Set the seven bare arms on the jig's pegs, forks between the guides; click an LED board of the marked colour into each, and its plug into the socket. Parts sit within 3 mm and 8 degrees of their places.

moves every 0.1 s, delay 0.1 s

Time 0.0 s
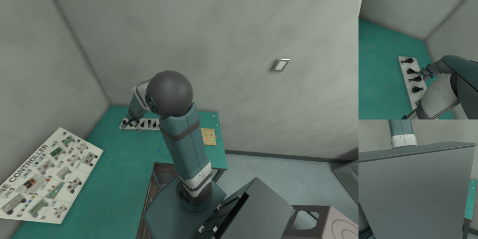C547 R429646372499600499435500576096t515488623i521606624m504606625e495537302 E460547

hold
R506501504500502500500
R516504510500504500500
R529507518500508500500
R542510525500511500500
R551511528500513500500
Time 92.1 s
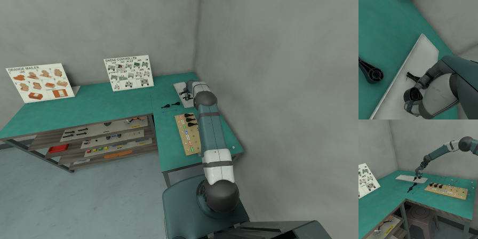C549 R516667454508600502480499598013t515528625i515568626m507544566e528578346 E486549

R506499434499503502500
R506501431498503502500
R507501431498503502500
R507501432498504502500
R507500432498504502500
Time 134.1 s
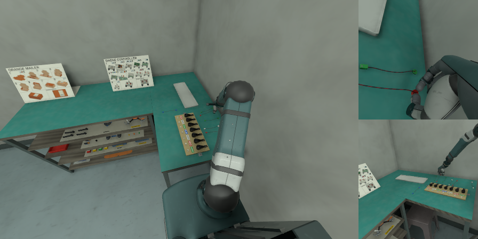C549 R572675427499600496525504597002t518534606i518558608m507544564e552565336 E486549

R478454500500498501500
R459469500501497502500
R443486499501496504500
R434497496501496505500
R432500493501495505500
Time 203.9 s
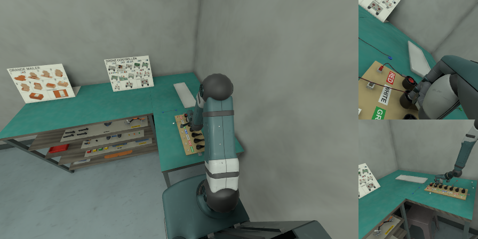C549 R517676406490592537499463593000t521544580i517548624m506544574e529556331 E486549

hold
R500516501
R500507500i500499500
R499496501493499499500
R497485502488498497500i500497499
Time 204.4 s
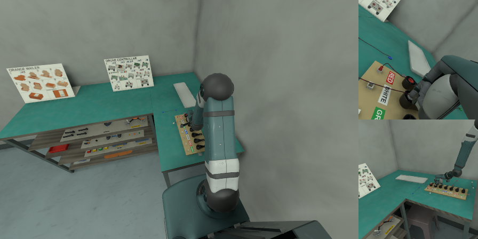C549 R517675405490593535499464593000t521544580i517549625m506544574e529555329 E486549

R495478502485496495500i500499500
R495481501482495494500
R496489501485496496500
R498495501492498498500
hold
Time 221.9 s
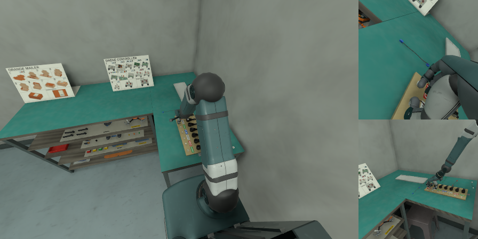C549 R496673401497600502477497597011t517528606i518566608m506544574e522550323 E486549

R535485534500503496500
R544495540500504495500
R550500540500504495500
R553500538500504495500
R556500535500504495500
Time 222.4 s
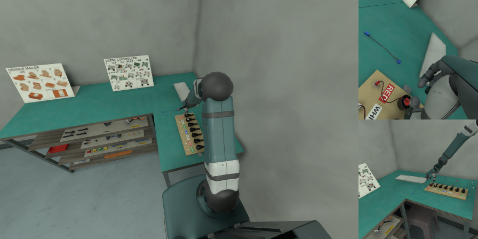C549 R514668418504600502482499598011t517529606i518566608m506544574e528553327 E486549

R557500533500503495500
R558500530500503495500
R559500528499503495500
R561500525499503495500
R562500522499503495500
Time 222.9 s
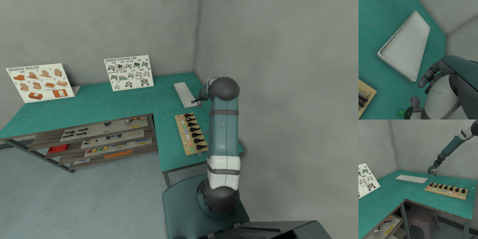C549 R546668437514599499489502599011t517529606i518566608m506544574e542565338 E486549

R561500519499503496500
R558501516499503496500
R543508510500502497500
R525513505
R510510502500501499500
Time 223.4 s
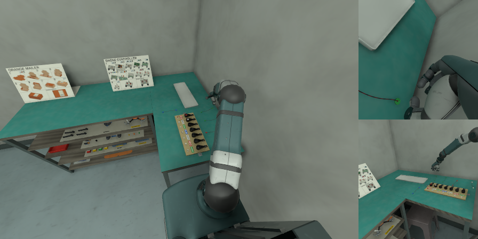C549 R573670445520598497494505600011t517529606i518566608m506544574e551575343 E486549

R503504500
hold
hold
R500511500501499499500
R500523501501498498500
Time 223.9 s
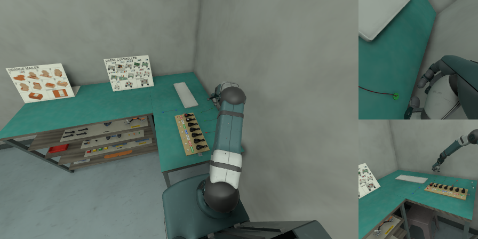C549 R574672446521598497494504600011t517529606i518566608m506544574e552576344 E486549

R499530501
R499528500500498499500
R499522499
R500515500
R500508500
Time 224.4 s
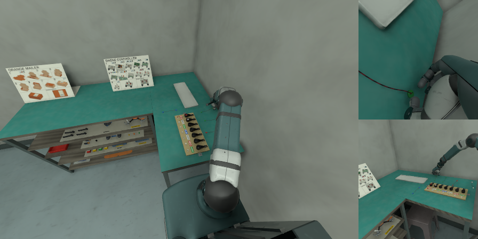C549 R574684446523597498492504600011t517529606i518566608m506544574e552583346 E486549

hold
hold
Rt500504500i500495501
hold
Rt500504500i500495500
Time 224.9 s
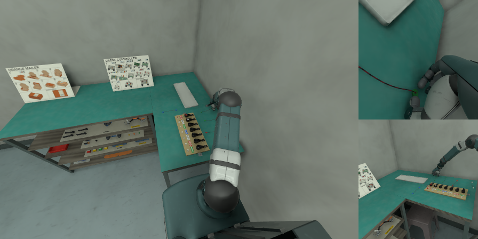C549 R574686446523597498492504600008t517530606i518563608m506544574e553584347 E486549

R500501500i501495500
Rt500502500i501495500
Rt500502500i500495500
Rt500503500i500495500
Rt500500499i500499499
R500502499500500500500t501502498i501497498m500500497
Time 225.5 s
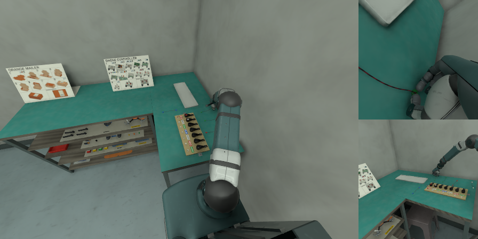C549 R574686446523597498492504600002t517533607i518557609m506544574e553584347 E486549

hold
Rt501504498i501496498m500500497
R500501500m500500497
Rm500500497
Rm500500497
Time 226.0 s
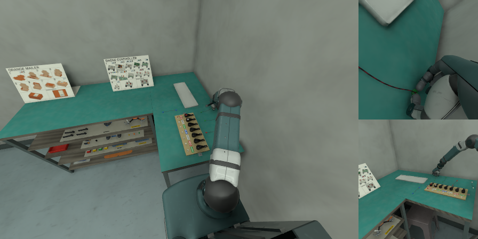C549 R574686446523597498492504600002t518534606i519557608m506544569e552584347 E486549

hold
R499501499m500500497
R495501495
R490501490500501502500
R489501488500509507500
R490502489500517513500
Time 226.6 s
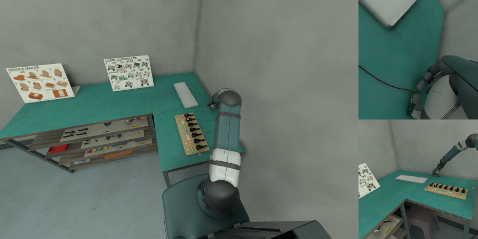C549 R572686444522598498492504600002t518534606i519558608m506544566e552582346 E486549

R494502492501522516500
R497500495502522515500
R499490498501515510500
R499477499
R500463500m500501499
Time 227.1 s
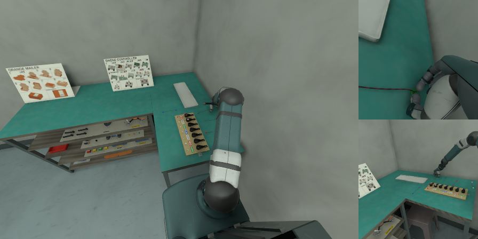C549 R568684440497600497524504597001t518534606i519557608m506544565e551576343 E486549

R499455499
R494452496
R486455491500499501500
R471468480501499502500
R458484469501498503500
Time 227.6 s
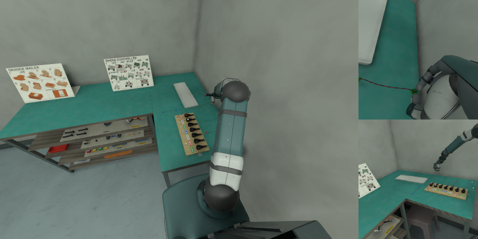C549 R566663438497600497524504597002t518534606i519557608m506545565e549565337 E486549

R451494462500498503500
R451498460500498504500
R452500458500498504500
R453501455501498504500
R456501452500498504500
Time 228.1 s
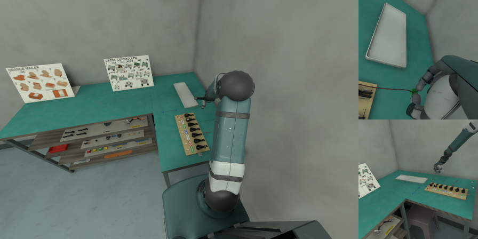C549 R540659416490600499520503598002t518534606i519557608m506545565e538547320 E486549

R459502452500498504500
R466511457500498504500
R473521464500499503500
R484527479499499502500
R493526493
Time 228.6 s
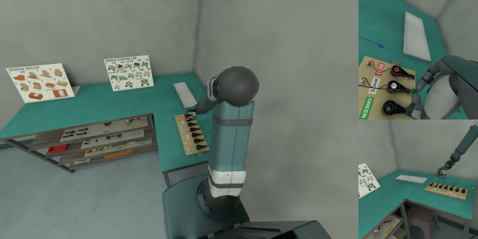C549 R524663395484599500517503599002t518534606i519557608m506545565e534542312 E486549

R497517500
R499506500
hold
R500500500
hold
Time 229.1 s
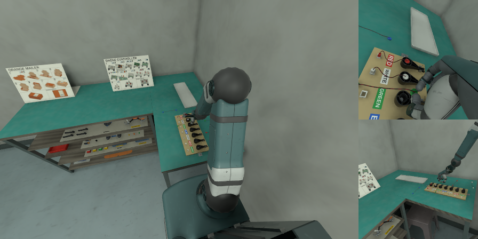C549 R522670393484599499516504599002t518534606i519557608m506545565e533544317 E486549

hold
hold
hold
hold
hold
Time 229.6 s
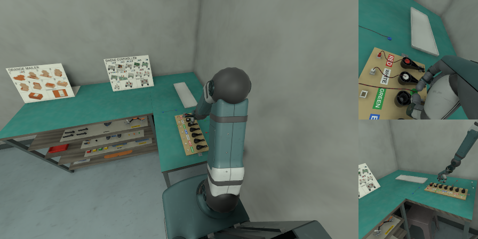C549 R522670393484599499516504599002t518534606i519557608m506545565e533545317 E486549

hold
R498508501500497499500
R496516501499495497500
R496518501499495497500
R497515500500496498500
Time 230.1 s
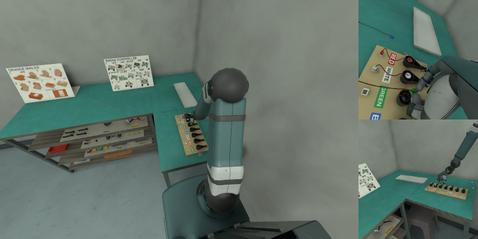C549 R521675394486599497512504599002t518534606i519557608m506545565e532547320 E486549

R498511499
R499508500500499499500
R500504500
hold
hold
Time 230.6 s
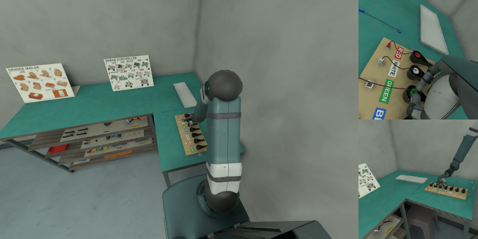C549 R521679394488599497509504600002t518534606i519557608m506545565e531549323 E486549

hold
Rt499502499
Rt500501500i500499500
R500500500t500499500i500501500
Rt501496500i500504500
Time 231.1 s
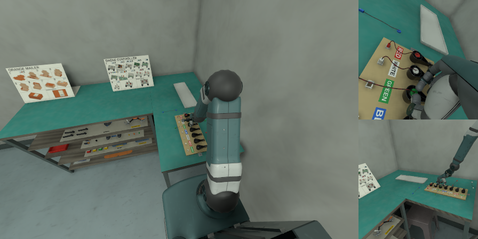C549 R521679394488599497509504600002t518534606i519557608m506545565e531549323 E486549

Rt500495500i499506500
Rt500497500i499506500m500499504
Rm500499507
Rm500499507
Rm500500505
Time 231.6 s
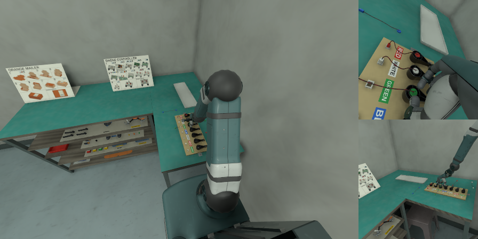C549 R521679394488599497509504600009t518530606i518564608m506544569e531549323 E486549

R500498500m500500503
R500497500m500500502
R500495500
R500492500501500500500
R499489499505499500500
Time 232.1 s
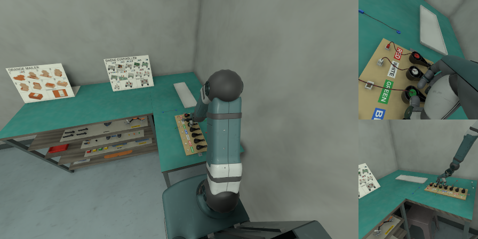C549 R521677394488599497509504600009t518530606i518564608m506543574e532548321 E486549

R499488497509498499500
R499490497512497499500
R499494497513497499500
R498495498513497499500
R498496498513497498500
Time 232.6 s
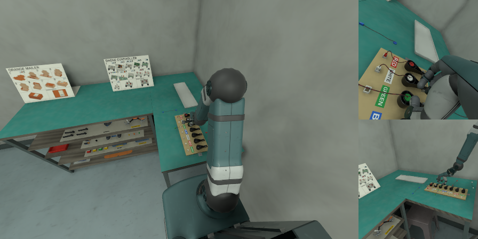C549 R521673393489599513505488599009t518530606i518564608m506543574e531546319 E486549

R498496497514497498500
R499497497513498499500
R499498498508499499500
hold
R500500500501500500500
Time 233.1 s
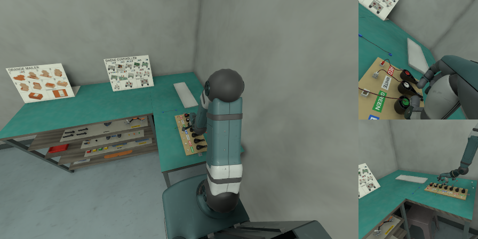C549 R520671393491594533501467594009t518530606i518564608m506543574e531547321 E486549

hold
hold
hold
Rt513506503i499505503m500500505
Rt534522500i499535510m498511532
Rt545540489i501563500m496554551
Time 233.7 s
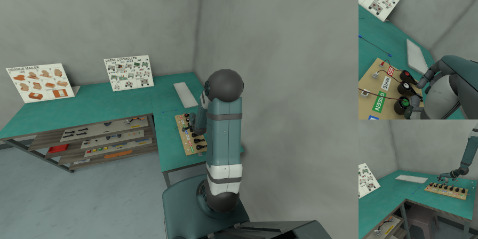C549 R520671393491594534500466594008t524532608i517567610m506543577e531548321 E486549

Rt536553475i507565489m498598530
Rt510555467i508542483m500599496
Rt491540475i508516490
Rt487520487i504507494m501514491
Rt494501501i499494506m500494505
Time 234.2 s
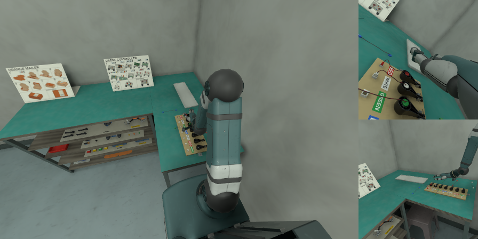C549 R520671393491594534500466594028t562600576i525638602m504650606e531548321 E486549

Rt496486509i492464523m499456520
Rt489471513i491430527m500413502
Rt478459508i495423516m502408466
Rt470456497i499442502m503439453
Rm502479466
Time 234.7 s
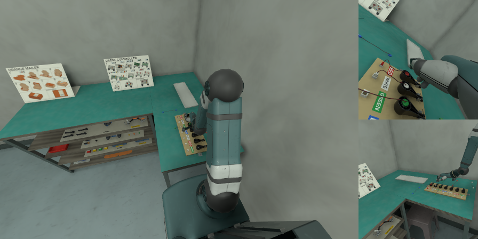C549 R520671393491594534500466594000t542571588i516568629m505552600e531548321 E486549

Rt485481494
Rt492493497i500497499m500499494
R500501500i500497499m500500495
R500506499t498499499i500498499
R501512499
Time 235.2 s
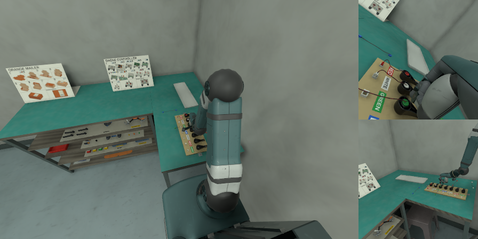C549 R520671393491594534500466594000t522545581i517549625m506543576e531548321 E486549

R501513500
R501511500
R500509499
R500510499499500500500
R500513500i500501500
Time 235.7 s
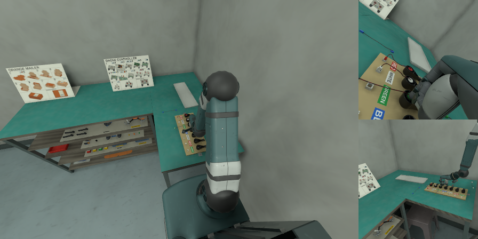C549 R520675393491593535501465594000t521544580i517546624m506543575e531551326 E486549

R500516500
hold
R500516500
hold
hold
R500507500
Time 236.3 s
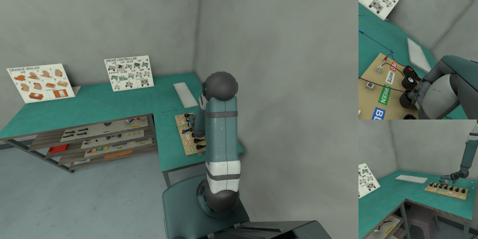C549 R520676394490593536501464593000t521544580i518546624m506543575e530552327 E486549

R500497500496500499500
R498487502491498497500i500502501
R496478502486496496500i499502501
R495479501483496495500
R495487501483496495500i500501500
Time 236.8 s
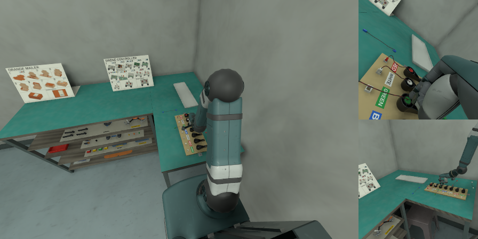C549 R519671393493597524497476597000t521544580i517547624m506543575e531546319 E486549

R497493501489497497500
hold
Ri500499500
Ri499500500
Ri500498499
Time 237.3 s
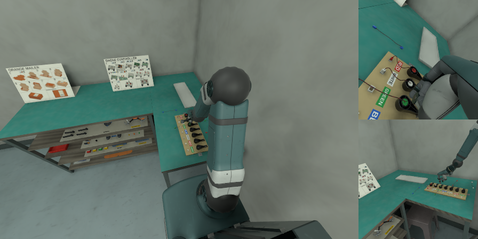C549 R518667392497600508492491599000t521544580i517548625m506543575e531543314 E486549

Rt499500508i499507502
Rt498491529i497528505
Rt495468543i496546503
Rt495449535i499549498
Rt497454517i501535495
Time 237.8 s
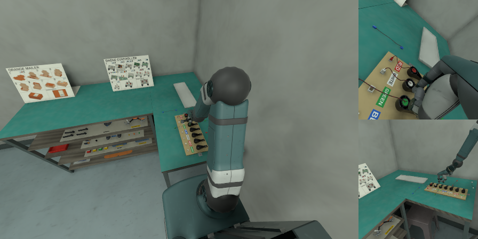C549 R518668392497600508492491599017t518529616i514580629m506543575e531543314 E486549

Rt498470501
Rt500487497
hold
R497501500t500507501i500494502
R486501498499497500500t500515501i500489502
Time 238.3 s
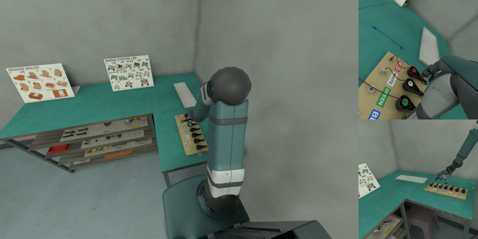C549 R518668392497600508492491599071t516488623i516606624m506543575e531543314 E486549

R471502495498493500500t500516498i500488501
R455504491496489499500t500512494i500489498
R447508489496488499500t500510488i500490492
R460516491497491500500t500510485i500487483
R479523494t501512487i501489484
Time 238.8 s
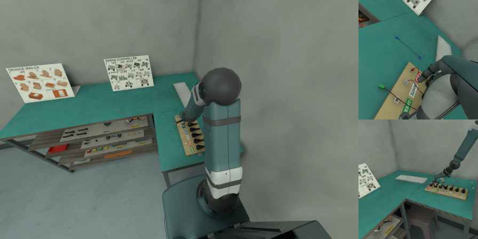C549 R500670388497600503477496597039t516510616i516586621m506543575e523545315 E486549

R492517498t501513493i501490490
R497507499500499500500t501510497i501490497
Rt501511499i501488499
R500500500500500500500i501489500
Ri501495500
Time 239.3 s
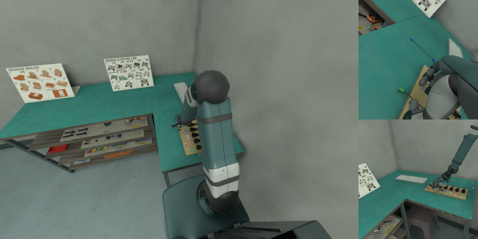C549 R497676387497600502475497597013t517527606i517568608m506543575e521547319 E486549

Ri500496500
Rt499494500i500498499m500500499
Rt500497499i501495498m500500497
Rt500502500i500499500m500501500
Rt501503501m500500501
